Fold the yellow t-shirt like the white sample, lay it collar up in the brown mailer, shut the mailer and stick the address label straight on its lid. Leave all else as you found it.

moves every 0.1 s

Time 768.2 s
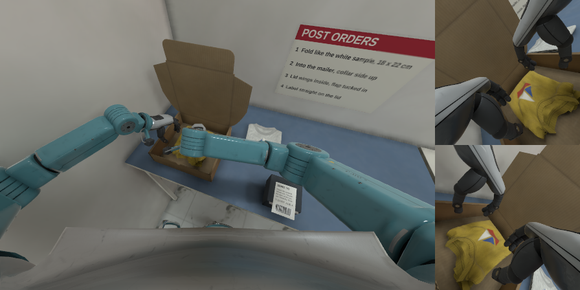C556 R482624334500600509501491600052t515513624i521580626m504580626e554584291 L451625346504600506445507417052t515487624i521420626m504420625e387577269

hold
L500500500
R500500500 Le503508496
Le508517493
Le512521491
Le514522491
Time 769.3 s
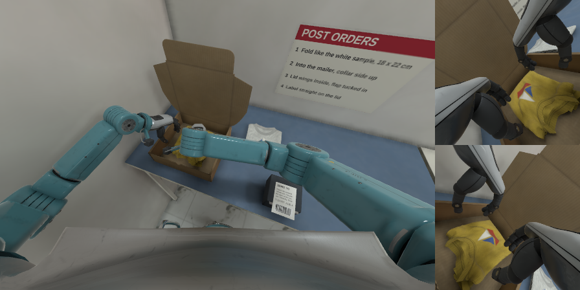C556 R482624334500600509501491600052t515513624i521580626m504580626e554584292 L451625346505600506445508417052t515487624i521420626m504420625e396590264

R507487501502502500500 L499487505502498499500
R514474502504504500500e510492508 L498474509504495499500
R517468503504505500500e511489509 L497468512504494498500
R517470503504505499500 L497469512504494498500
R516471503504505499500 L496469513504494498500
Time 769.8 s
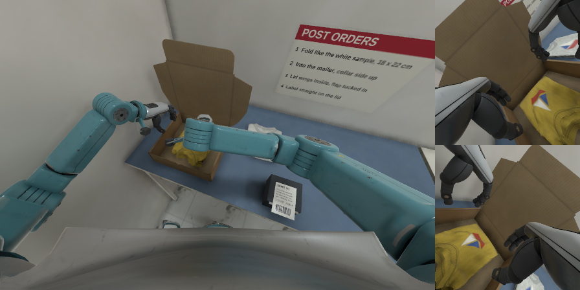C556 R489611336502599516508484598052t515513624i521580626m504580626e558580294 L450611351507599513453515413052t515487624i521420626m504420625e395587267

R516471504504505499500 L496471513504494498500
R516472505504505499500 L496472513504494498500
R516473506504505499500 L496472514505494498500
R515474506505505499500 L496473514505494499500
R515475506505505499500e506487507 L496474514504494499500
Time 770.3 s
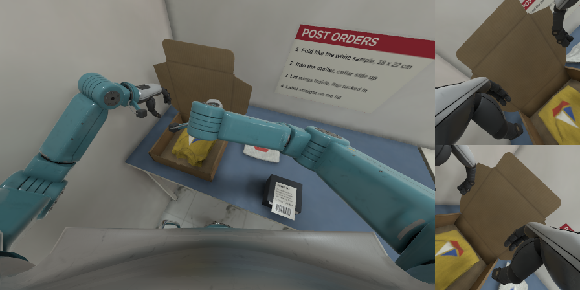C556 R498596339504597523517476596052t515513624i521580626m504580626e562576297 L448596359508597522463523410052t515487624i521420626m504420625e396585272

R515475507504505499500 L496475514504494498500
R515476507504505499500e507485508 L496476515504493498500
R514477508504505499500e511470514 L496477515504493498500
R514478509504505499500e514458517 L495478516504494498500
R515479509503506499500e512455514 L495479516503495499500
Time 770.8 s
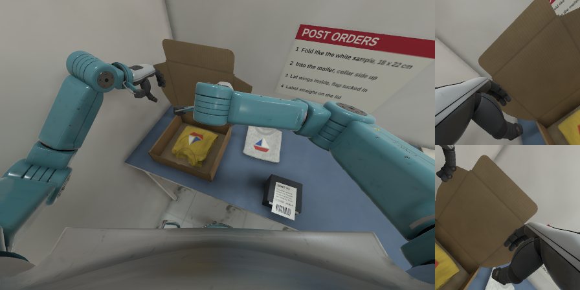C556 R506584343508595530525469592052t515513624i521580626m504580626e567562303 L445584367508595529474530408052t515487624i521420626m504420625e399581278

R515480509501507500500e509459510 L495479517502495500500
R514480511501507500500e507464507 L496480517502495500500
R514480512501507500500e505469505 L496481518501495500500
R514481512501507500500e504475503 L495481518501495500500
R514482512500507499500e505480501 L495482519501495500500
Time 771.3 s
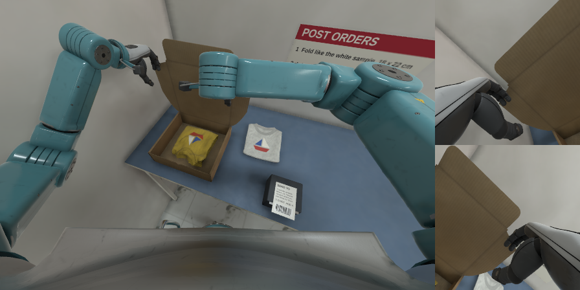C556 R514574349512594531537467587052t515513624i521580626m504580626e571544307 L443573376506595532483532407052t515487624i521420626m504420625e403576286

R514483513500507499500e502482501 L495483519501496500500
R514483514501507500500e504482500 L495483520502496500500
R514485515501507500500e503481500 L494485520502495500500
R513485514501507500500e503479499 L495485519501495500500
R508491509 L496492512
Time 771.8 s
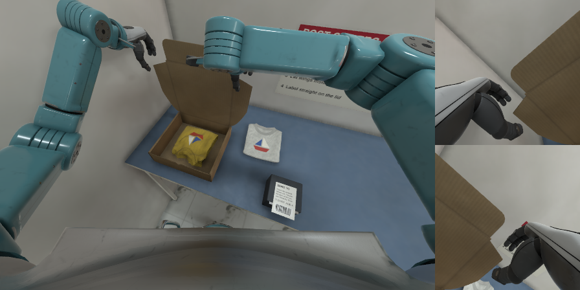C556 R521566356517594530547466581052t515513624i521580626m504580626e572535307 L440566387503594534490534406052t515487624i521420626m504420625e408569294

L499496504501499500500
hold
hold
hold
R504501505500501499500e503493499 L500501506500502500500
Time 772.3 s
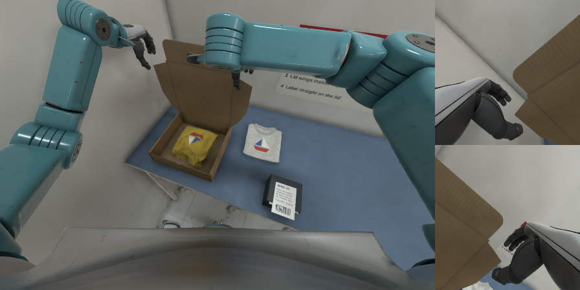C556 R521566357517594530547466581052t515513624i521580626m504580626e572534307 L440565387503594534490534407052t515487624i521420626m504420625e408569294

R508501509e504490499 L501501512500503500500
R510501511e507489498 L502502515500504500500
R509502510e507492498 L502502513500504500500
R506502508e505492498 L502502509500504500500
R504503504e502494499 L501503505500504500500
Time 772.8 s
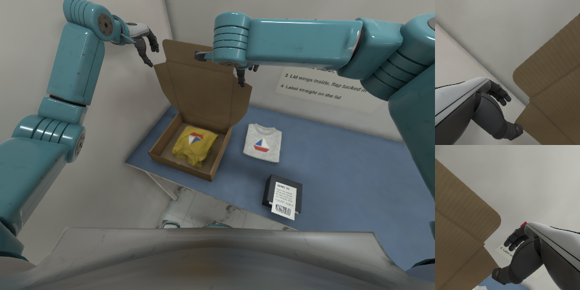C556 R525566362518594530548466581052t515513624i521580626m504580626e575529306 L441566393505594534484534407052t515487624i521420626m504420625e411566297

R502505502 L500505503
R501508501 L500509501
R500513500 L500514500
R500518500 L500518500
R500523499 L499523500
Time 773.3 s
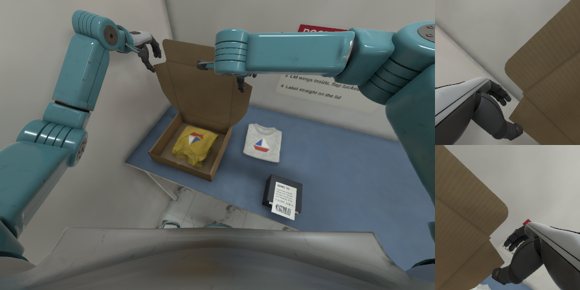C556 R526573362518594529548466581052t515513624i521580626m504580626e575531306 L441573394506594534483534408052t515487624i521420626m504420625e411568296

R500525499 L499526500
R499529499 L499529499
R499528499e497513501 L500528498
R499518499 L500518499
R500507500
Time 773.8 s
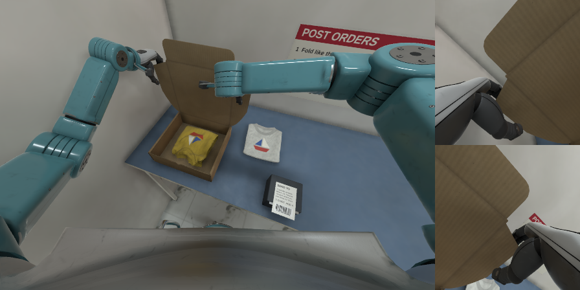C556 R525584361518594530548465581052t515513624i521580626m504580626e574537307 L441585393506594534483534408052t515487624i521420626m504420625e410575292

L500500500
hold
hold
R499499498 L500500498
R499499497 L499500496
R499499496 L498500496
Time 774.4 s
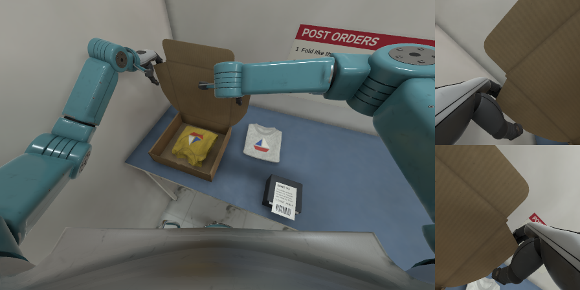C556 R525584361518594530548466581052t515513624i521580626m504580626e574537307 L440585392506594534483534408052t515487624i521420626m504420625e410575291

R498500496 L499500496500500499500
R498500496 L499499496
R498500496 L498499496
R498500496500501501500 L498500496
R498500496 L499500496500499500500
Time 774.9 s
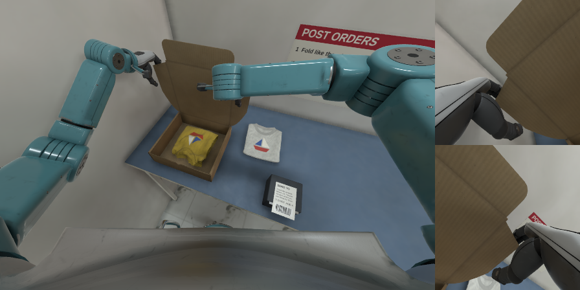C556 R524585359517594529549466580052t515513624i521580626m504580626e574538307 L440585390507594534483534408052t515487624i521420626m504420625e408576290

R498500496500501500500 L499500496
R499500496500501500500 L498500496499499500500
R498500496500501500500 L498500496499499500500
R498500496500502500500 L499500496500498500500
R498500496e495496501 L499500495
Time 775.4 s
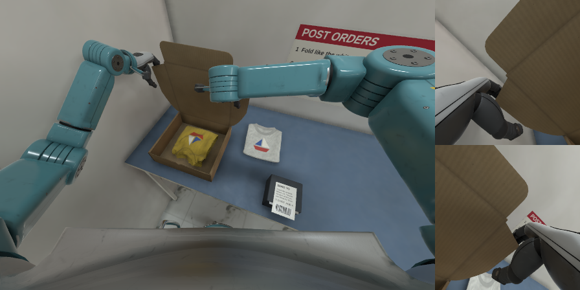C556 R523584356518594529551466579052t515513624i521580626m504580626e573538307 L439585388506594533486534407052t515487624i521420626m505420625e407577288

R498500496e497493500 L499500495500499500500
R498499496500501500500e496492500 L499500495500499500500
R497500495500502500500e493494501 L499500495500498500500
R496501495500502500500 L500501495500498500500
R496500496500502500500 L500500495500498500500m499500500
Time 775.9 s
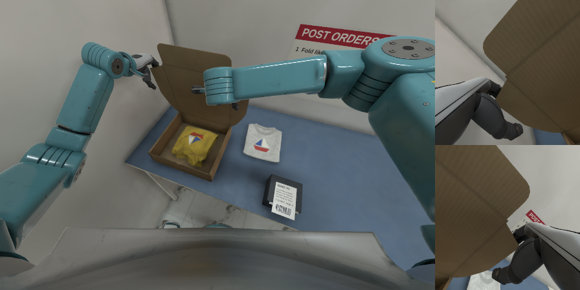C556 R522584354519594529552466578052t515513624i521580626m504581626e570535307 L439585385505594534488534407052t515487624i521420626m504419625e406578287

R496499497500502500500 L500499495
R497500496 L500500494500498500500
R497500497500502500500e495497500 L501500496m500501500
R498500498e495493500 L501500498500498500500
L501500499
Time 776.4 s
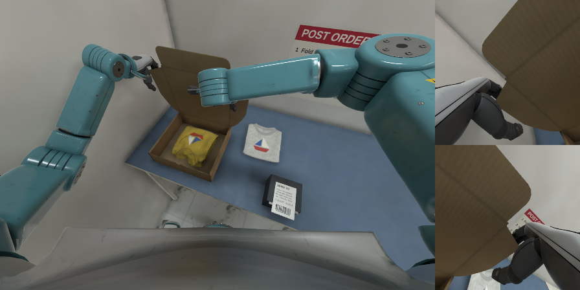C556 R520585353520594528555465576052t515513624i521580626m504581626e568535307 L439585384504594534491534406052t515487624i521420626m504419625e406580286

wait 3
Lm501501500
hold
hold
R501499502499500500500t500506500i500495500m500495500 L500499502499501500500t500495500i500505500
R502499503499499500500 L500498503499502500500m499500500
R503499504499498501500i500495500m500495500 L500498504499502500500t500495500i500505500
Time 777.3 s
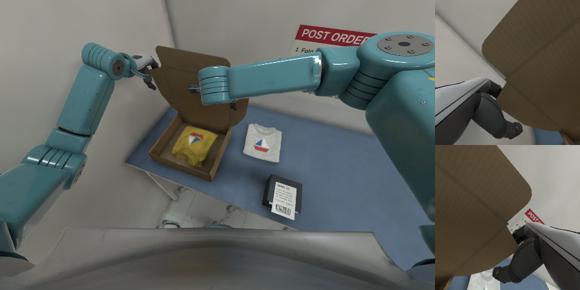C556 R521585353519594527554466577045t515517625i521577626m504578626e568534307 L439585384504594533490533406047t515484624i521423626m505420625e406579286

R504499503499498501500t500504500i500494500m500501500 L499499505499502500500t500496500i500506500
R503498503499498501500t500504500i500494500 L500499505499502500500t500496500i500507500
R503499503t500504500i500494500 L500498504499502500500t500496500i500507500
R503499503500498501500t500504500i500494500 L500498503499502500500t500496500i500507500
R503499502499498501500t500504500i500494500 L500499503499502500500t500496500i500501499
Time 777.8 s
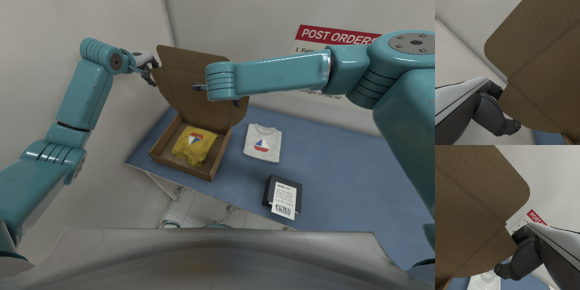C556 R522584355517595527552468579036t515523625i521568626m504579626e571533307 L439584386505595531486531406038t515478624i521432626m504420625e407577288

R502499502499498501500t500504500i500494500 L500499503499502500500t500496500
R502499502499498501500t500504500i500494500 L500499503t500496500
R502499502t500504500i500499500 L499499503499502500500t500496500
R502499502499498501500t500505500 L500499503499502500500t500496500i500499500
Rt499505500 L500499502499502500500t500496500
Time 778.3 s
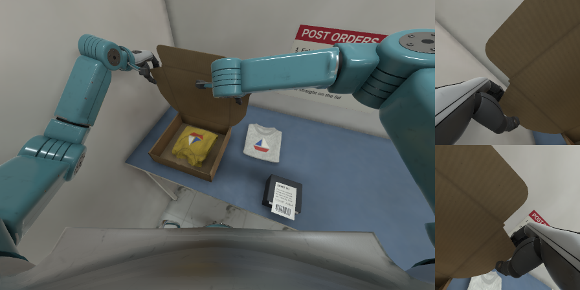C556 R523584356514596526550471581028t516528625i521564626m504579626e574533307 L439584388506595529483530406032t515473624i521431625m504420625e407575290

R501499501499498500500t499504500 L500499502499502500500t500496500
R501499501499498500500t500504500 L500499501499502500500t500496500i500499500
R501500501499498501500t500504500 L500499501499502500500
R501500501500498501500t500504500 L500500501t500497500
R501500500500498501500t500504500 L500500501499501500500t500497500i500499500
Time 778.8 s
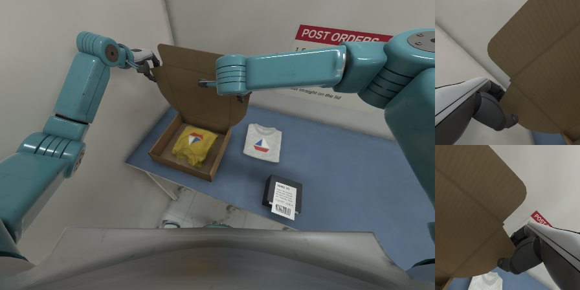C556 R524583357513596525547472583022t515535625i521565626m504579626e576533306 L439583389507596527480528406028t516468624i521430625m504420625e408573291

Rt500504500 L500500500499501500500t500497500
R500500500t500504500 Lt499497500
Rt500504500 Lt499497500i500499500
Rt500505500 Lt500497500
Rt500502499i500496499m500498499 Lt500497500
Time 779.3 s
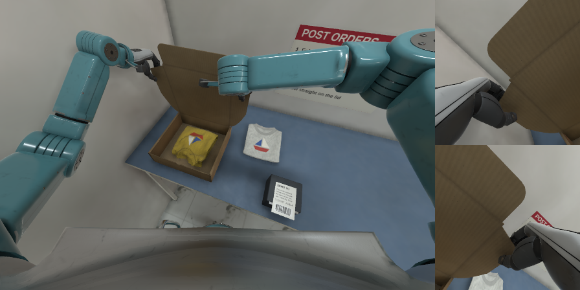C556 R524583357512596525547472584016t515540625i521565626m504579626e577533306 L439583389508596526479527406024t515463624i521429625m504420625e408573291

Rt500505498i500493498m500496499 Lt500497500
Rt501509496i500490497m500494499 Lt500497500i500499500
Rt501511495i500490497m500495499 Lt500497500
Lt500496500
R499500499500502500500t501507497 L500500500500499500500t500499499i500502500m500502500
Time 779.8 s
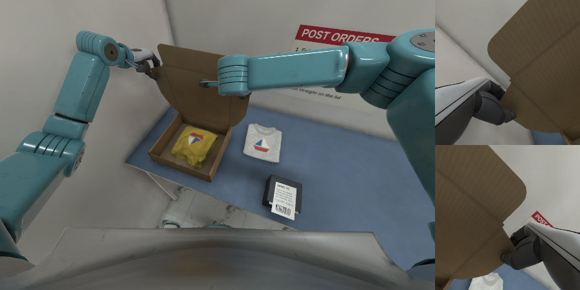C556 R524583357512596525547472584005t516546622i522559625m504572624e577533306 L439583389508596526479527406020t515459625i521428625m504420625e408573291

R499500498500507501500i499493498 L500500499500493499500t499500500i500499500m500501500
R498500498500511502500e486500503 L500501498499488498500t500499500i500504500m500505500
R498500498500513502500e485494502 L500501497499486498500i500504500m500505500
R498500497501514502500 L499501497499486498500m500505500
R498500496501514502500t501506498e482496502 L500500497500486498500i500504500m500505500
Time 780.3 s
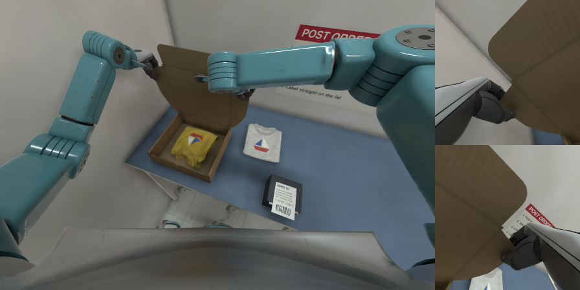C556 R523583356513596523563474573004t515546622i521559625m504572624e571532307 L438583388505596527499527404014t515457624i521432625m504425625e410575291

R497501496500514502500e484493501 L500501496500486498500i500504500m500505500
R498500498500513502500e482492501 L500501496499487499500i500504500m501500500
R497500498501513501500e482492500 L500500496499487499500i500504500m500499500
R497501497501513501500t502507497m500499500e484492499 L501500495499487498500i500504500
R497501496501512502500e484491499 L501501495499488498500t500501500i500504500
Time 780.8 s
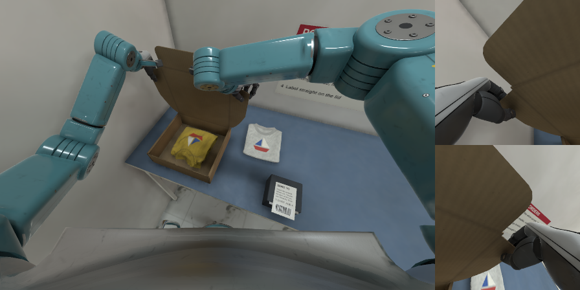C556 R522583354516597521579475556004t514546622i521558624m504572624e561528307 L438583385502596526523525406010t515457624i521437625m504426626e414577292

R497501497500512502500e482492499 L500501495499488499500t500500499i500501500m500502500
R496500497500512501500e483493498 L501501495499488499500t500495498i500502499m500503499
R495500497500510501500t504507498 L501501495500490499500t501490496i500505498m500505499
R494501496501509501500 L502501494500491499500t501490496i500506498
R494501496501508501500 L503501493500492499500t502494498i500503499
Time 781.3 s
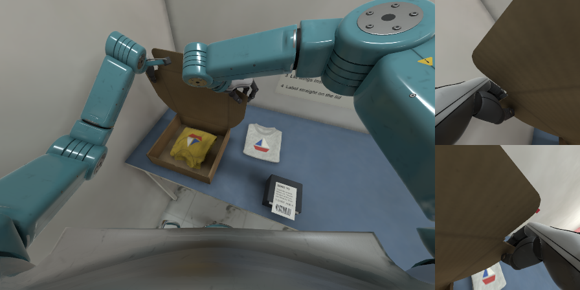C556 R520584352517597518589477539004t514546622i521558624m504573624e554526307 L438584383499597526542524412005t514453623i521441624m504426626e417579292

R494501497500507501500 L503500494499492499500t503495498m500505498
R494501498500507502500t505506498i499493498m500496499 L503500495499493499500t504494498i499503499m500506498
R495500498501507502500 L504500497499494499500t505494498i499504499m500507498
L504500498500496499500
R497500500 Li500505498
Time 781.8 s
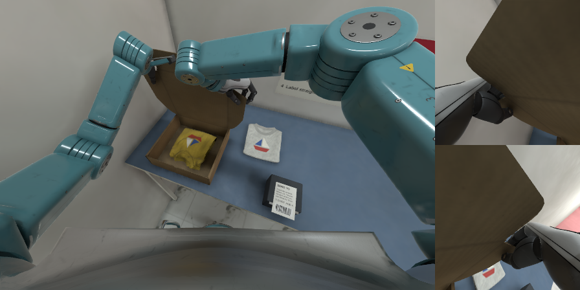C556 R518584351518597517594478527004t513547622i520558625m504574625e550528306 L439584381497597525553522418003t512452622i521441624m504426626e420579293

Lt506495498
hold
hold
Rt507509496i500490496m500494498 Lt507491496i499507497m500509497
R498501500t508517492i500485494m500491498 Lt508483492i499512495m500512496
hold
